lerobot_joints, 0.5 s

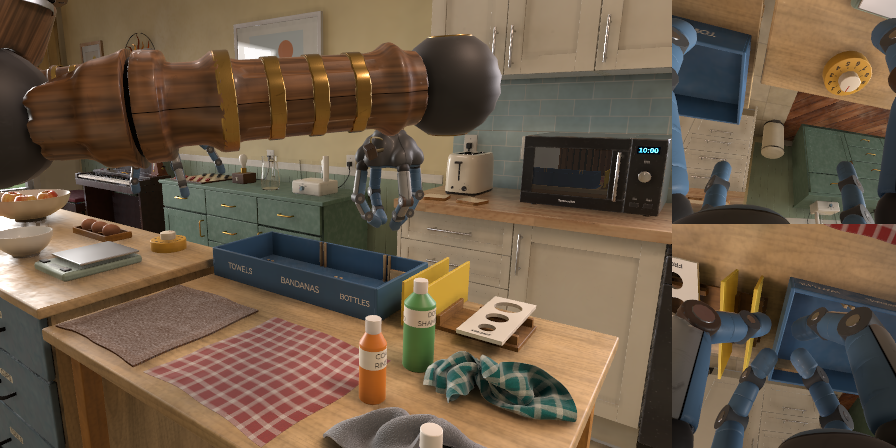R joints 43 94 -84 89 94 -96 -13, 751 -250 225, -1 0 -100, 52 86 0, 35, tips 0 -31 177, 24 0 176, 0 24 176, -24 0 176. L joints 63 94 -78 113 85 -93 20, 680 350 269, 25 7 -97, -84 50 -18, 195, tips 0 110 179, 110 0 179, 0 -110 179, -110 0 179. Torso joints 315. Base. Camera -69 -758 437, 77 60 -23, 62 -79 0
{"right_j1.pos": 43.5, "right_j2.pos": 93.8, "right_j3.pos": -84.3, "right_j4.pos": 89.2, "right_j5.pos": 93.9, "right_j6.pos": -95.8, "right_j7.pos": -12.8, "right_grip.pos": 18, "right_thumb_x.pos": 0.0, "right_thumb_y.pos": -30.7, "right_thumb_z.pos": 176.6, "right_index_x.pos": 23.7, "right_index_y.pos": 0.0, "right_index_z.pos": 175.6, "right_middle_x.pos": 0.0, "right_middle_y.pos": 23.7, "right_middle_z.pos": 175.6, "right_ring_x.pos": -23.7, "right_ring_y.pos": 0.0, "right_ring_z.pos": 175.6, "left_j1.pos": 63.4, "left_j2.pos": 94.2, "left_j3.pos": -78.3, "left_j4.pos": 113.4, "left_j5.pos": 84.7, "left_j6.pos": -92.6, "left_j7.pos": 19.9, "left_grip.pos": 100, "left_thumb_x.pos": 0.0, "left_thumb_y.pos": 109.7, "left_thumb_z.pos": 178.9, "left_index_x.pos": 109.7, "left_index_y.pos": 0.0, "left_index_z.pos": 178.9, "left_middle_x.pos": 0.0, "left_middle_y.pos": -109.8, "left_middle_z.pos": 178.8, "left_ring_x.pos": -109.8, "left_ring_y.pos": 0.0, "left_ring_z.pos": 178.8, "t1.pos": 315.4, "forward.pos": 0.0, "left.pos": 0.0, "turn_left.pos": 0.0}

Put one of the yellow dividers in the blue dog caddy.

{"right_j1.pos": 42.0, "right_j2.pos": 93.9, "right_j3.pos": -85.2, "right_j4.pos": 83.8, "right_j5.pos": 93.2, "right_j6.pos": -94.9, "right_j7.pos": -10.2, "right_grip.pos": 22, "right_thumb_x.pos": 0.0, "right_thumb_y.pos": -31.8, "right_thumb_z.pos": 178.5, "right_index_x.pos": 31.2, "right_index_y.pos": 0.0, "right_index_z.pos": 179.2, "right_middle_x.pos": 0.0, "right_middle_y.pos": 31.2, "right_middle_z.pos": 179.2, "right_ring_x.pos": -31.2, "right_ring_y.pos": 0.0, "right_ring_z.pos": 179.2, "left_j1.pos": 63.4, "left_j2.pos": 94.1, "left_j3.pos": -78.4, "left_j4.pos": 113.5, "left_j5.pos": 84.6, "left_j6.pos": -92.5, "left_j7.pos": 19.9, "left_grip.pos": 100, "left_thumb_x.pos": 0.0, "left_thumb_y.pos": 109.7, "left_thumb_z.pos": 178.9, "left_index_x.pos": 109.7, "left_index_y.pos": 0.0, "left_index_z.pos": 178.9, "left_middle_x.pos": 0.0, "left_middle_y.pos": -109.8, "left_middle_z.pos": 178.8, "left_ring_x.pos": -109.8, "left_ring_y.pos": 0.0, "left_ring_z.pos": 178.8, "t1.pos": 316.8, "forward.pos": 0.0, "left.pos": -0.1, "turn_left.pos": 0.0}
